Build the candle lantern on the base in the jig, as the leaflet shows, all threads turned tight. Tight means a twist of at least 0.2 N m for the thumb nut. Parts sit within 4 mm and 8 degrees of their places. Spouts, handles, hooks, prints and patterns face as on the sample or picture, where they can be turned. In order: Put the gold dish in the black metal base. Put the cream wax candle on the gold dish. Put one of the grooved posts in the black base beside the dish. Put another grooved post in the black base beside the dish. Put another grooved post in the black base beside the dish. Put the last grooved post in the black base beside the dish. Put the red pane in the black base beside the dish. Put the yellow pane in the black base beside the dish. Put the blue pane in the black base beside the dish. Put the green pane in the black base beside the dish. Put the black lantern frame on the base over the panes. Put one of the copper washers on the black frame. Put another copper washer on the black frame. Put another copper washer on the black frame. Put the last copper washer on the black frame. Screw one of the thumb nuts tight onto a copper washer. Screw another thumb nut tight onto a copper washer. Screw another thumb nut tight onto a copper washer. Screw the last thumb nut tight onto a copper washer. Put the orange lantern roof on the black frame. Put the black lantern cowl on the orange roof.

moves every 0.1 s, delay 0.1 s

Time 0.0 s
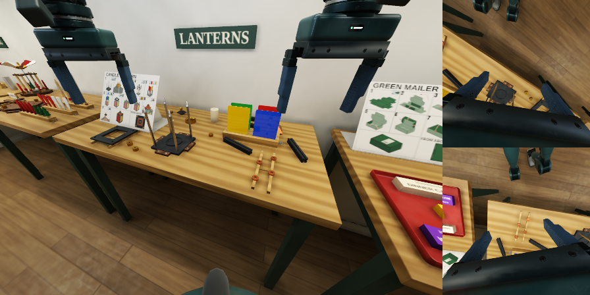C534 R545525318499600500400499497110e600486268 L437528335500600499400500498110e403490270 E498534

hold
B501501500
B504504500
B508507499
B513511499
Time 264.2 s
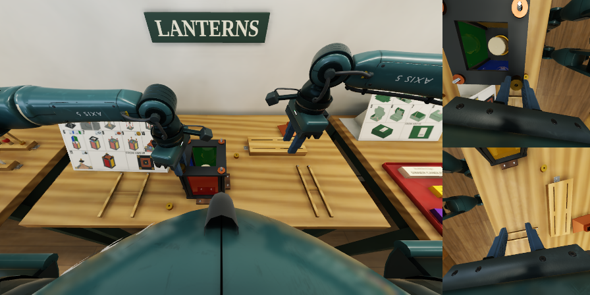C549 R553583324500600500500500600038e617524286 L473596311500600500470500405023e399536298 E500549

L500499499499556500500e501499500
L500499499499556501500
L500499499499557501500
L500499499499556501500
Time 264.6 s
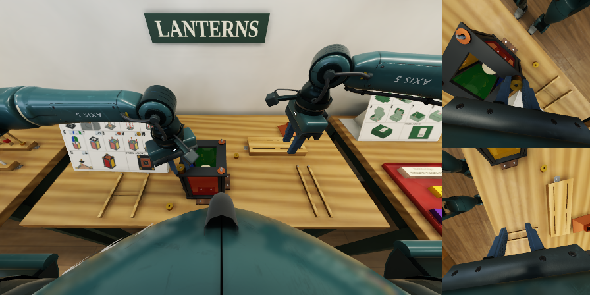C549 R553583324500600500500500600038e617524286 L472596311500600500413500450023e399536298 E500549

L500499499499556501500e502497501
L500499499499556501500
L500499499499556501500
L500499499499555501500
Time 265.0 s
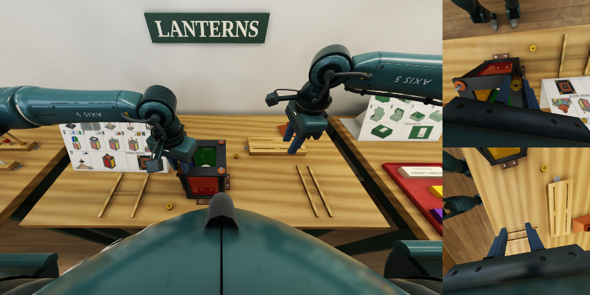C549 R553583324500600500500500600038e617524286 L472596311500600500405500532023e399536298 E500549

L500499500499550501500
L500499500500540500500e501497500
L500499500500523500500
L500499499500508500500
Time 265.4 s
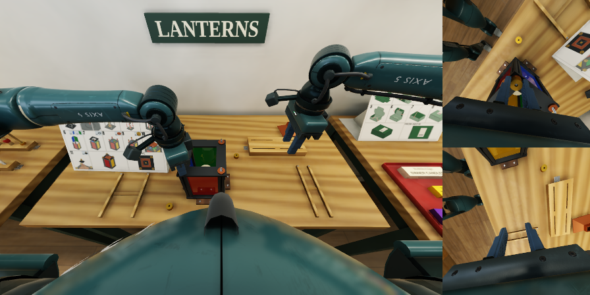C549 R553583324500600500500500600038e617524287 L472596311499600500461500592023e399536299 E500549

hold
hold
L500499500500484500511
L500499500501466500500
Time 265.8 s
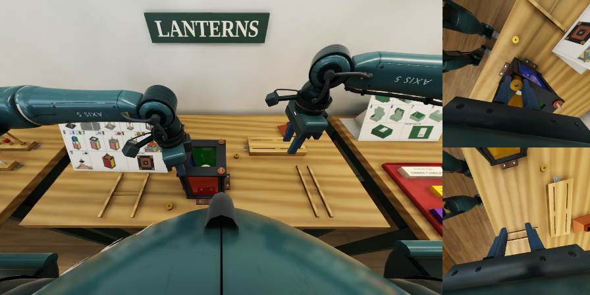C549 R553583324500600500500500600038e617524286 L472596311499600500467500595023e399536298 E500549

L500499500501454500500
L500500500501447500500
L500501500501444500500e499499500
L500501500501444500500
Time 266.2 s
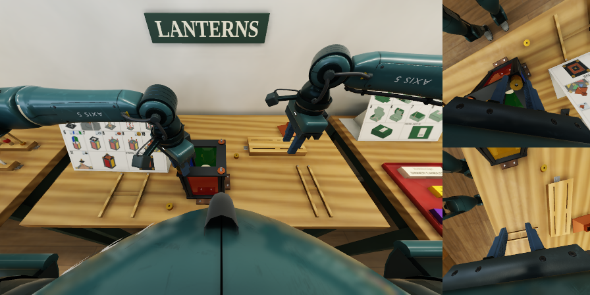C549 R553583324500600500500500600038e617524287 L472596311499600500417499556034e399536299 E500549

L501500500501444499500
L500500500501444499500
L500500500501444500500e499498500
L500500500500444500500
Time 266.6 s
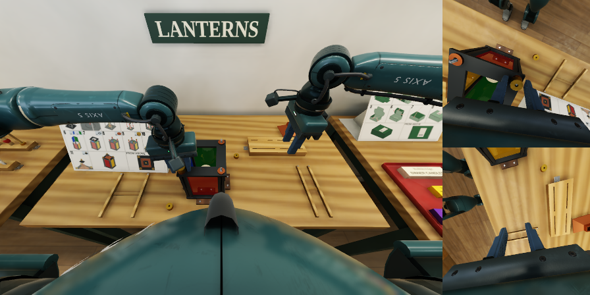C549 R553583324500600500500500600038e617524287 L473596311499600500403499475034e399536299 E500549

L500500500500444500500
L500500500501444500500
L500500500501444500500e501496500
L500500500501444500500
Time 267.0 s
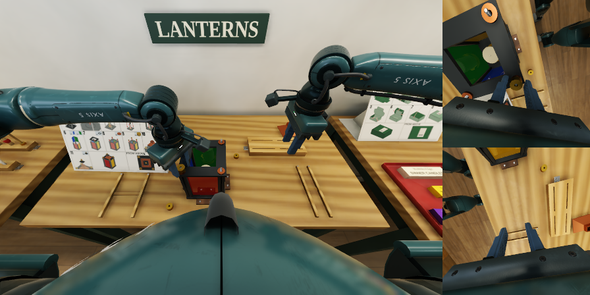C549 R553583324500600500500500600038e617524287 L473596311499600500455499411034e399537299 E500549

L500500500501444500500
L500500500501444500500
L500500500501444500500
L500500500501444500500
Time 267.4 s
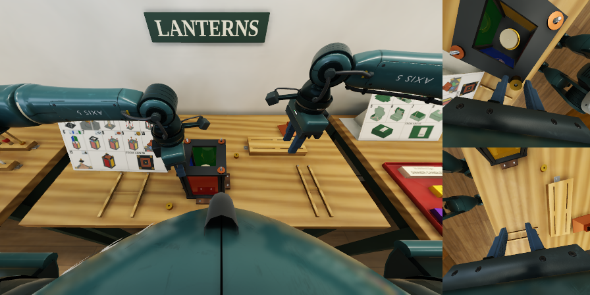C549 R553582324500600500500500600038e617524287 L473595311499600499538500407034e399535299 E500549

L500500500501444500500
L500500500501444500500e500497500
L500500500501444500500
L500500500501444500500
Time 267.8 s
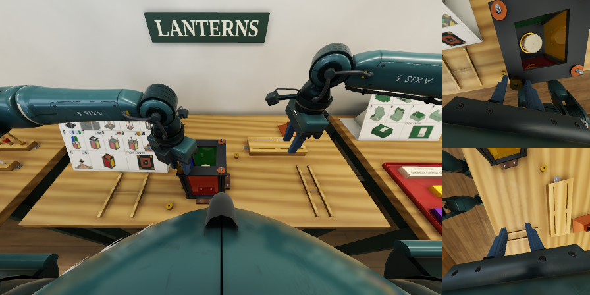C549 R553583324500600500500500600038e617524287 L472596311499600499594501467034e399536299 E500549

L500500500501444500500
L500500500501444500500
L500500500501444500500e500498500
L500500500501445500500
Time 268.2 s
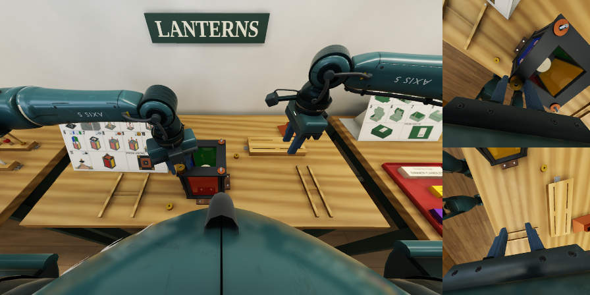C549 R553583324500600500500500600038e617524287 L473596311499600500592501540034e399536299 E500549

L500500500501451500500
L500500500501460500500
L500500500500477500500
hold
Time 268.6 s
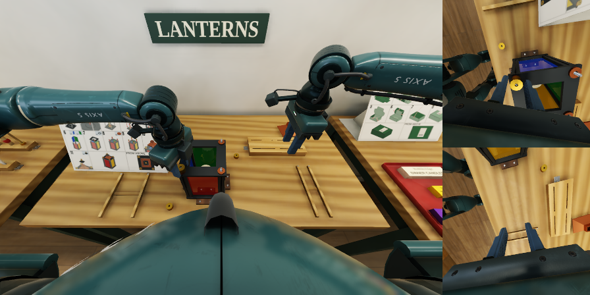C549 R553583324500600500500500600038e617524287 L472596311499600500532500595034e399536299 E500549

L500500500500499500500
hold
hold
L500500500500517500466
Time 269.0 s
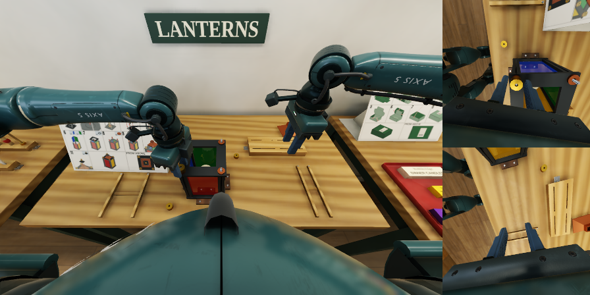C549 R553583324500600500500500600038e617524287 L472596311499600500525500597034e399536299 E500549

L500500500499534500500e500498500
L500500500499546500500
L500500499499553500500
L500500499499556500500
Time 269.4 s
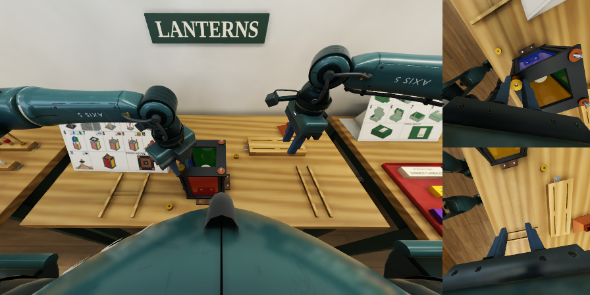C549 R553583324500600500500500600038e617524287 L472596311499600500571500570023e399536299 E500549

L500500500499556500500e501497500
L500500500499556500500
L500500500499556501500
L500500500499556501500
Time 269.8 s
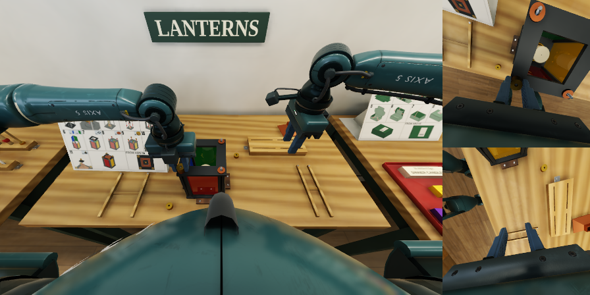C549 R553582324500600500500500600038e617524287 L472595312500600500600500503023e399535299 E500549

L500500500499556500500
L500500500500556500500e500499500
L500500500499556500500
L500500500499556500500
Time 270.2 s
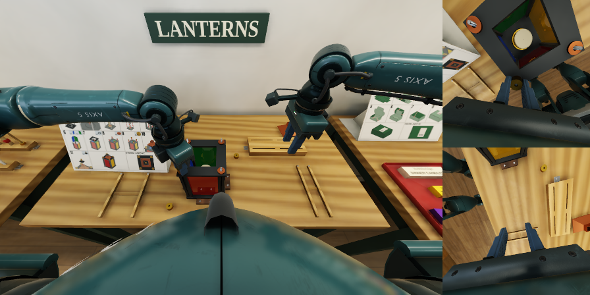C549 R553583325500600500500500600038e617524287 L472597311499600500560500420022e399536299 E500549

L500500500499556500500
L500500499499556500500e501498500
L500500499499556501500
L500500499498556501500
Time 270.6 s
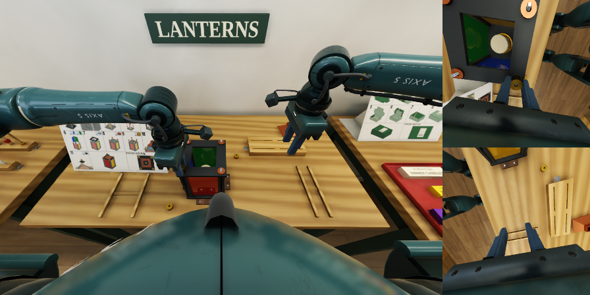C549 R553583324500600500500500600038e617524287 L472597312499600501491500400022e399536299 E500549

L500500499498557501500
L500500499498556501500
L500500499498556501500e502498501
L500499499498556501500
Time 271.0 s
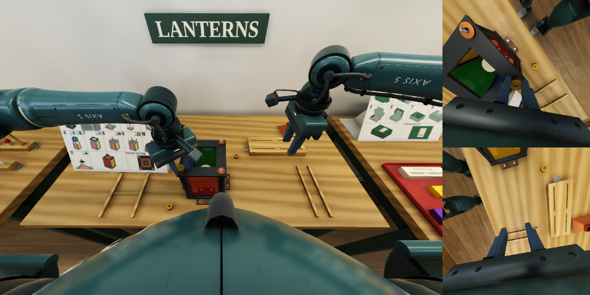C549 R553583324500600500500500600038e617524287 L472596312499600501419500441022e399537299 E500549

L500499499499556501500
L500499499499556501500
L500499499499556501500e503496501
L500499499499556502500
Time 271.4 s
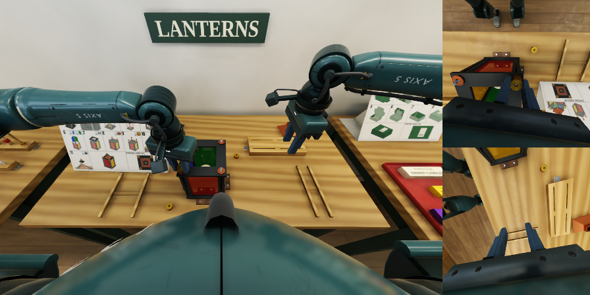C549 R553583324500600500500500600038e617524286 L473596311500600501405500532022e398536298 E500549

L500499499499555502500
L500499499499549501500
L500499499499540501500
L500499499499524501500
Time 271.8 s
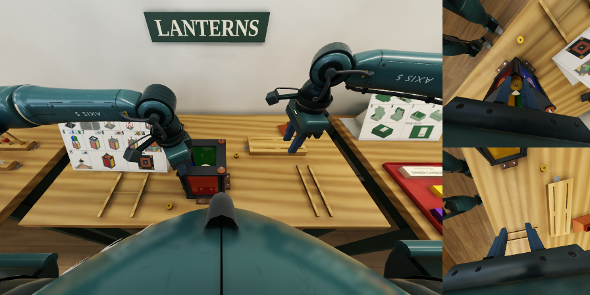C549 R553582324500600500500500600038e617524286 L473596311500600500448500586022e399535298 E500549

hold
hold
L500499499500500500500
hold
L500499499500497500512
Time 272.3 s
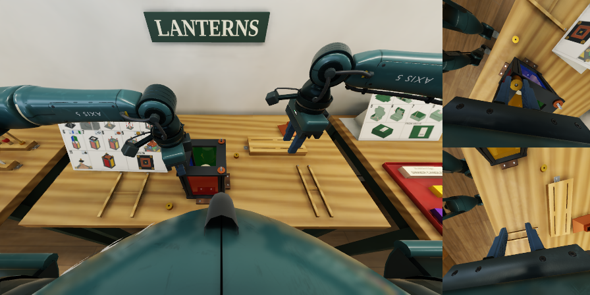C549 R553582324500600500500500600038e617524286 L472596311500600500468500595022e399536298 E500549

L500499499500483500500
L500499500500466500500e500497500
L500500501500454500500
L500500501501447500500
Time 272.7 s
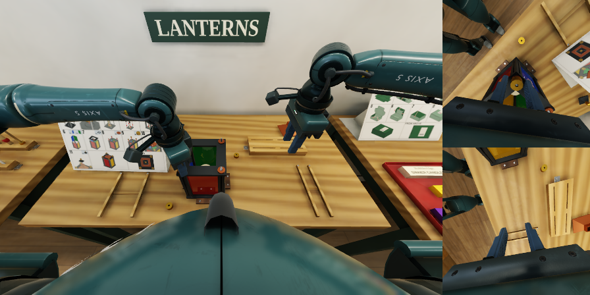C549 R553582324500600500500500600038e617524287 L472595311500600500437500578034e399535299 E500549

L500500500501444500500
L500500500501443499500
L501501500500443499500e500498500
L501500500500443499500
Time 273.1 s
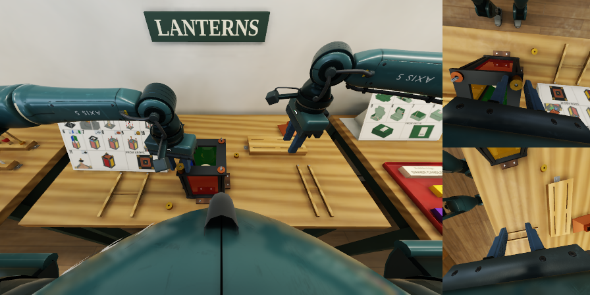C549 R553582325500600500500500600038e617524287 L472595311500600500400500505034e399535298 E500549

L500500500501444500500
L499501500501444500500
L500500500501443499500
L500499500500443499500e499498499
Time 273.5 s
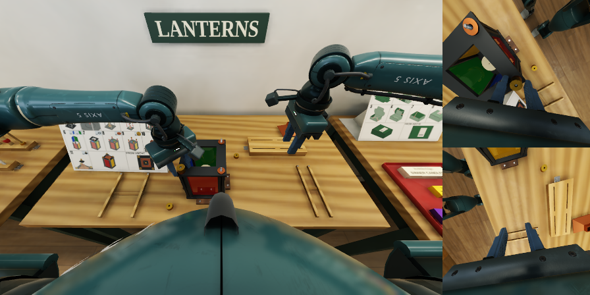C549 R553583324500600500500500600038e617524287 L473596311500600500431500428034e399536299 E500549

L500500500500443499500
L500500500501443500500
L500500500501443500500
L500500500500444500500
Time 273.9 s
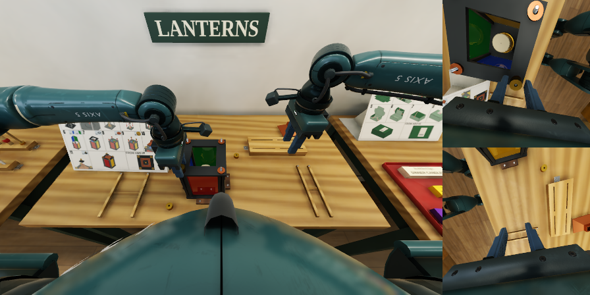C549 R553583324500600500500500600038e617524287 L473596311500600501510501401034e398536298 E500549

L500500500500443499500e501499500
L500500500501443499500
L500500500501443500500
L500500500500443500500
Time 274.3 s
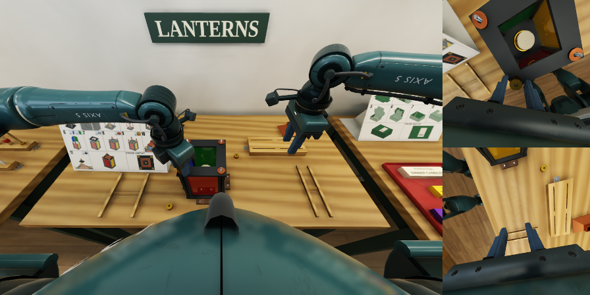C549 R553583325500600500500500600038e617524287 L473596311500600501582500443034e398536298 E500549

L500500501501443500500e502498501
L500500500501445500500
L500500500501451499500
L500500500500460499500
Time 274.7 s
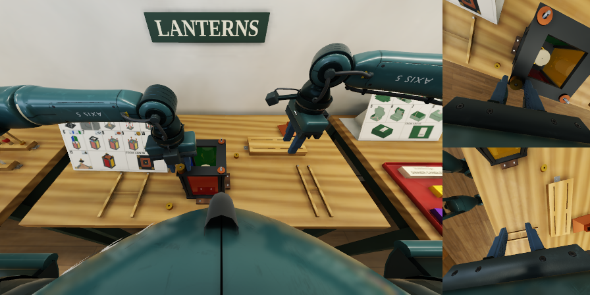C549 R553583324500600500500500600038e617524287 L473596311499600501599501514034e399535299 E500549

L500500500500476500500
hold
hold
hold
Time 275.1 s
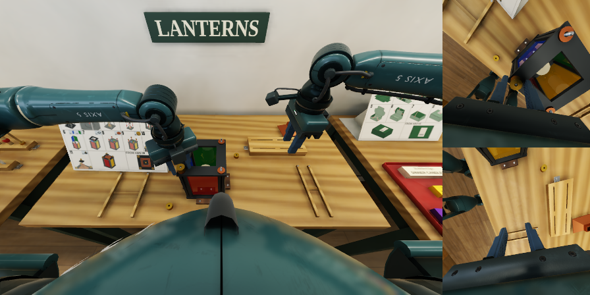C549 R553583324500600500500500600038e617524287 L473596311499600501586500551034e399536299 E500549

L500500500500515500466
L500500500499532500500e501496500
L500500500499543501500
L500500500500549501500
